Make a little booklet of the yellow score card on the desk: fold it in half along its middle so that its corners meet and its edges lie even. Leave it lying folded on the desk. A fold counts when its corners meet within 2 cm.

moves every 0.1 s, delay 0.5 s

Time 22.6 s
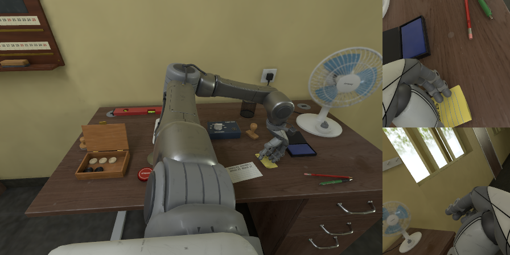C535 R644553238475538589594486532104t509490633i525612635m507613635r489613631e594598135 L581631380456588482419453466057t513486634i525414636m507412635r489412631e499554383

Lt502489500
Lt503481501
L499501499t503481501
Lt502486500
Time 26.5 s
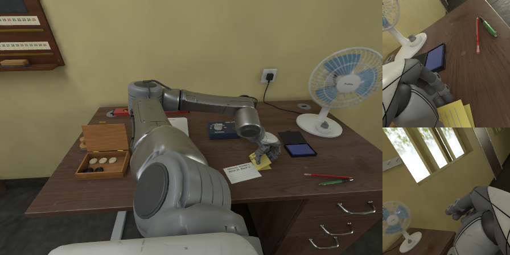C535 R644553238475538589594486532104t509490633i525612635m507613635r489613631e594598135 L579631379505600503408506461029t515471633i524427634m506424634r489424631e468563376

L484501492492500509500t500501500e501497501
Re501502501 L487507492493500509500e504505501
L491507494495500507500e503510501
L495504496497500504500e504505502
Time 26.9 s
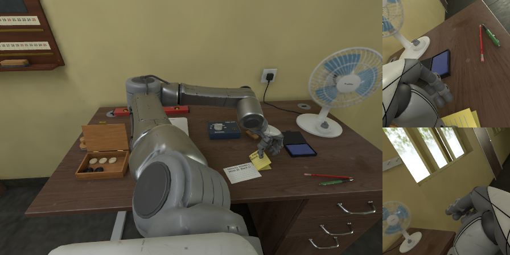C535 R644553238475538589594486532104t509490633i525612635m507613635r489613631e594598135 L577622378502600500408501461040t514477634i525421636m506421635r489420631e467558376

L497502497
hold
hold
hold
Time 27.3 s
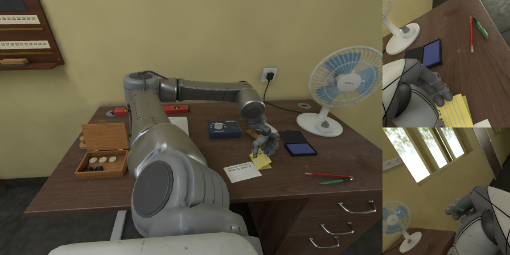C535 R644553238475538589594486532104t509490633i525612635m507613635r489613631e594597135 L570622374489599489409485462042t514478634i525420636m506420635r489420631e467560376

hold
L496502502500503500500
L492505504500507500500
L489507505500509500500
